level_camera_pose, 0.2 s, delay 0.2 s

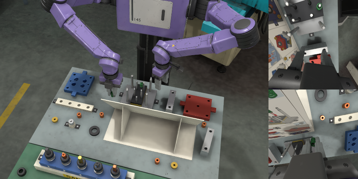R -102 996 817, 0 100 0, -97 0 26, 14. L 134 1010 887, 5 100 -4, 63 0 78, 48. Base. Camera 1975, 0 77 64, 100 0 0
R475749454500600500403500526014 L533753472505600496563500578048 B500500500

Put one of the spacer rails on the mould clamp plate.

R501754463500600500403500526000 L539755470502600496587500549048
